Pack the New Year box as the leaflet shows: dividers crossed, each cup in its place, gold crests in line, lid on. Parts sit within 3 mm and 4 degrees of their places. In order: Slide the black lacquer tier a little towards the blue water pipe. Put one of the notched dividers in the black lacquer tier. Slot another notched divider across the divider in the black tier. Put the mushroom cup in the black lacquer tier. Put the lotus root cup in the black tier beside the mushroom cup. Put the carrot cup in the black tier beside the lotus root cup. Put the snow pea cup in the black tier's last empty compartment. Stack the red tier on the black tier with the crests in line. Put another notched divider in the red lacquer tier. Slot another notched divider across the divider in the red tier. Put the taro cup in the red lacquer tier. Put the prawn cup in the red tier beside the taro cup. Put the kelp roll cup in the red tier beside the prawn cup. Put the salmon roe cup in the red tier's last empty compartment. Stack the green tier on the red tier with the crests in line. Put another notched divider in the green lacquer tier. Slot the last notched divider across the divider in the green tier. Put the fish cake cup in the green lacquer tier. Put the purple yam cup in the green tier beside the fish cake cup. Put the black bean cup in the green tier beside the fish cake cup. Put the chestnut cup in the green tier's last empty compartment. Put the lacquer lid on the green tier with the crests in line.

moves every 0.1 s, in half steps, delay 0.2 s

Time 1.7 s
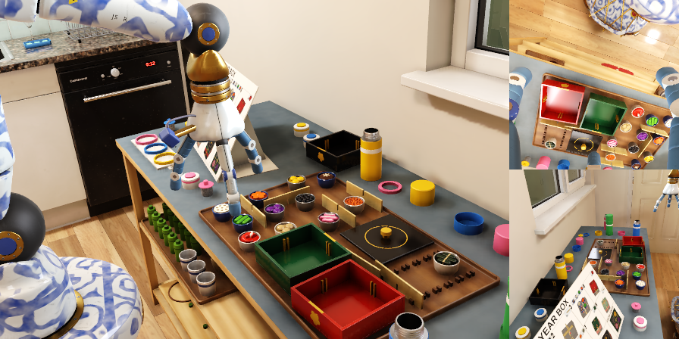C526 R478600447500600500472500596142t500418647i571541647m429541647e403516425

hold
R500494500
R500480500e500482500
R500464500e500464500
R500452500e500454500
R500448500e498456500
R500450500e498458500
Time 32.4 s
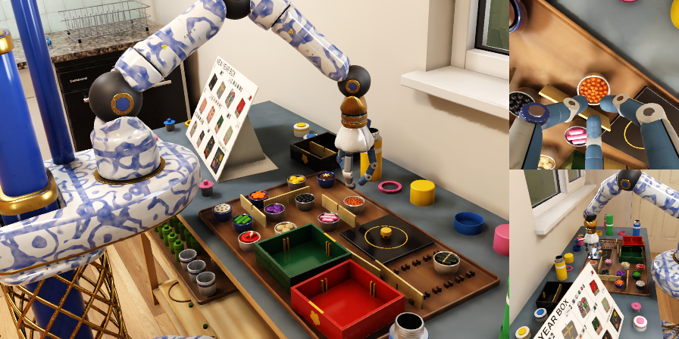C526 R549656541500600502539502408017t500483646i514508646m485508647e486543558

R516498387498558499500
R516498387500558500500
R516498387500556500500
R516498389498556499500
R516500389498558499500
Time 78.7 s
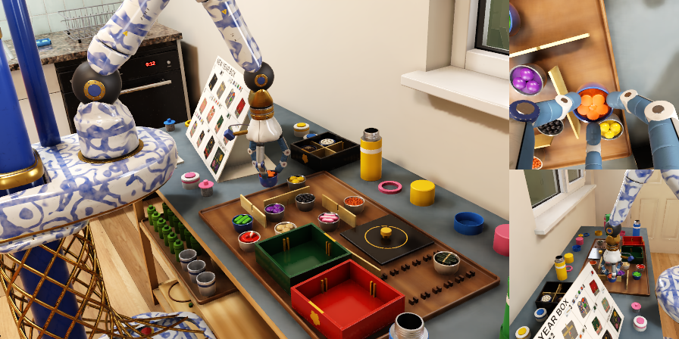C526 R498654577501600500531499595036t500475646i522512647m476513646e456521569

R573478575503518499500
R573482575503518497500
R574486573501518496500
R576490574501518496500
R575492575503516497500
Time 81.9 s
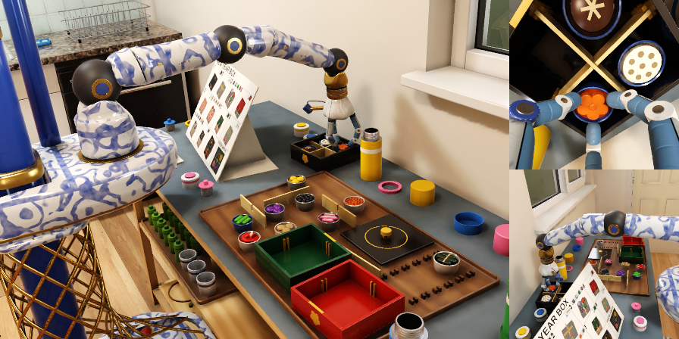C526 R550665629505600503568494573036t500475646i522512647m476513646e476577596

hold
Rt500506498i491495496m510495496
Rt500501500i498499499m504499499
Rt500497500i503502500m500501500
Rt500496500i503503500m499502500
Ri504503500
Rt500497500i503502500m497502500
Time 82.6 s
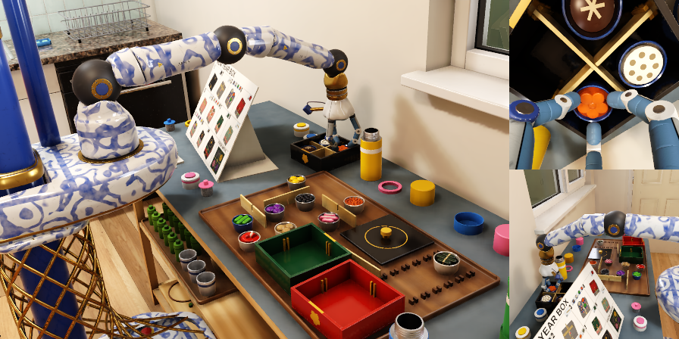C526 R550665629505600503568494573040t500472646i524514646m476514646e476577596

R500494500t500494500i505503500m495503500
R500486500t500493501i504502500
R501476498t500494501
R501468498t500498500
R500462500t500501500
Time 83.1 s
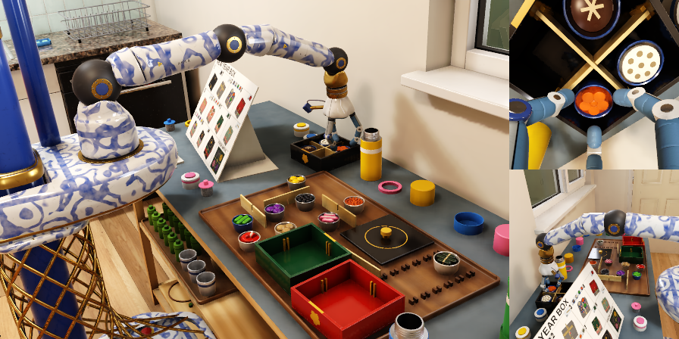C526 R550662629505600503568494573053t500464647i529517646m471517646e476575596

R498464499
R498476499
hold
hold
hold
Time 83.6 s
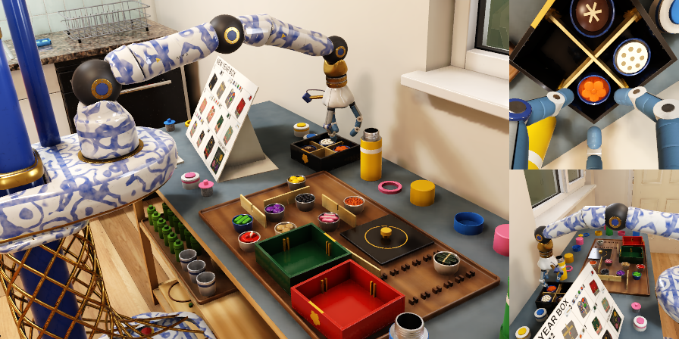C526 R550656629505600503568494573052t500466647i529517646m471517646e475570596

R498498499502496501500t500494500i505503500m495503500
R498498499501488503500t500489500i510506500m490505500
R496498501499482502500t500484500i514508500m486508500
R494498500499480502500t500483500i516509500m484509500
R492496499499478502500t500483500i516509500m484509500
R492498497499474504500t500483500i516509500m484509500
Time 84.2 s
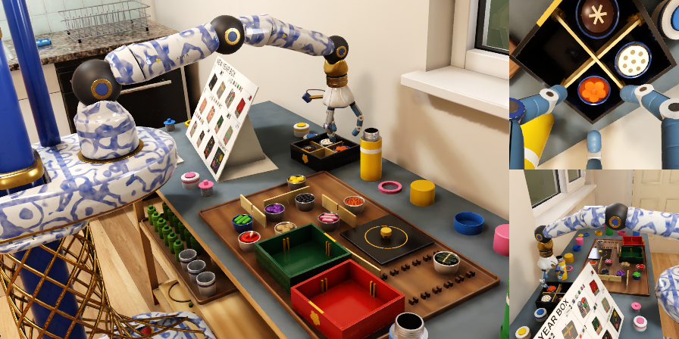C526 R550656629504600504561495579078t500452647i540523647m460523647e476569595

R490498499499470504500t500485500i516509500m484509500
R490498499499468504500t500483500i516509500m484509500
R490496499499470504500t500482498i516509498m485509498
R490498499499468504500t500482495i515509495m485509495
R490498499499468504500t500484493i514509491m485509491
